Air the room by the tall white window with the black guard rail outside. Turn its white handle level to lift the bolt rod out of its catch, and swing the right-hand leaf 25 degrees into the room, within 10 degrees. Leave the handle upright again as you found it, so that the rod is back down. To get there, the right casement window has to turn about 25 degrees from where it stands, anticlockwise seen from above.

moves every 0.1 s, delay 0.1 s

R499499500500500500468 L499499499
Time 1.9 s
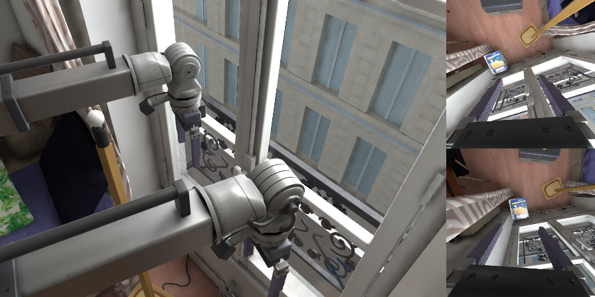C545 R522660325500600500457500590080e499597314 L485660402500600500456500590080e463597391

R499499504501499498500 L497499498
R498498510503498495500 L493499496
R496497519506497491500 L486499494
R495495527509495488500 L479498491
R495493532511493486500 L474498488
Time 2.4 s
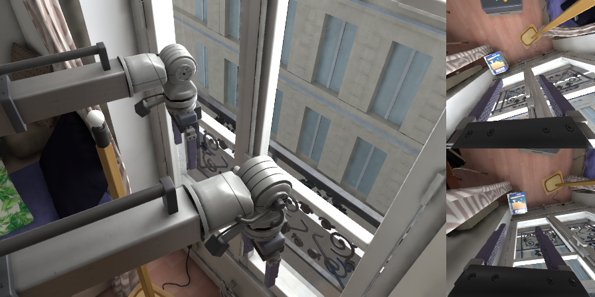C545 R522659330508600505454499589060e496597315 L482660400500600500456500590080e460597390

R495490533513492486500 L472498486
R495488531514491488500 L472499486
R495486529514490489500 L472499486
R495484528515490490500 L472499486
R495481528515490490500 L471499486
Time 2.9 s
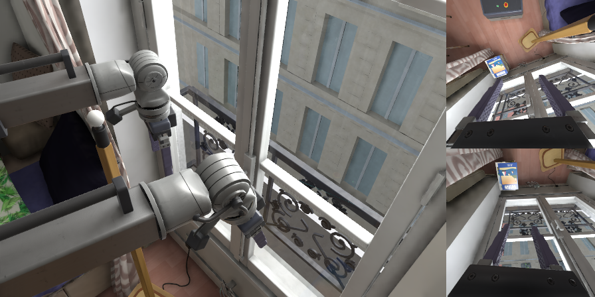C545 R520655346526592529440491580048e483597316 L469660394500600500457500590080e447597383

R495479527516490490500 L471499486
R495477525515490490500 L471499486
R495475524515491489500 L472499486
R495473524515491489500 L472499486
R495470523515492489500 L472499486
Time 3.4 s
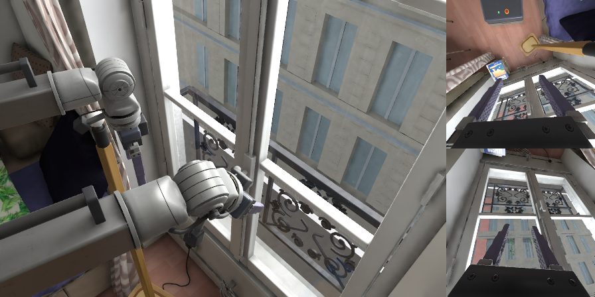C545 R518644359534576556426485565048e475597312 L455660387500600500456500590080e433597377

R496468523516493488500 L471499486
R495466523515494487500 L471499486
R495465523515494487500 L472499487
R495463523515495487500 L472499487
R496461522515496486500 L472499486
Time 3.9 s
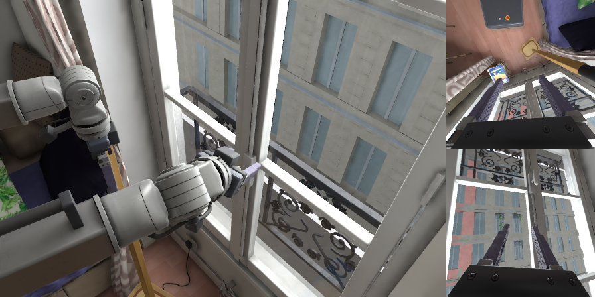C545 R515629371539551576416486552048e470597310 L441660380500600500456500590080e420597370

R495459524515498485500 L471499486
R495458525515499485500 L471499486
R494457527515501485500 L472499487
R494457528515503486500 L474499488
R493460532514506487500 L479499489
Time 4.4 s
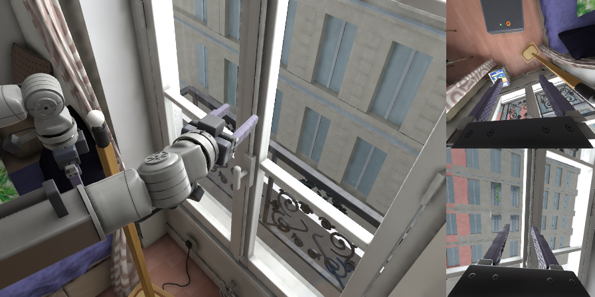C545 R513610383547521586413495549048e464597315 L427660374500600500456500590080e406597363

R493464537512509488500 L484499492
R492474540508512491500 L491499495
R492484541505513495500
R492493540502513498500
R492497538501513499500
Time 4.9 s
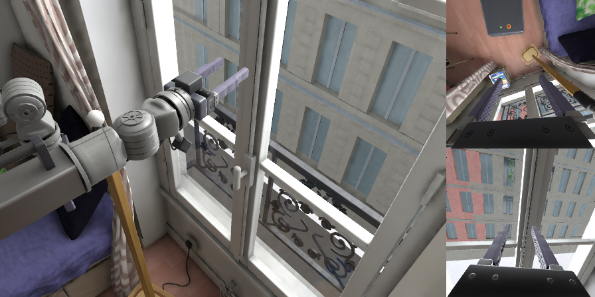C545 R510597402563501578422500563048e453597333 L422660371500600500457500590080e399597360

R493498533500511500500
R494499524500509500500
R497499514500505500500
hold
hold
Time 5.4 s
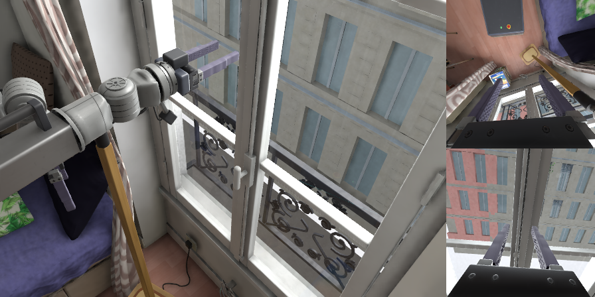C545 R507597415574500568432500574048e445597353 L422660371500600500457500590080e399597360

hold
hold
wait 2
R499498499 L499499499
hold
hold
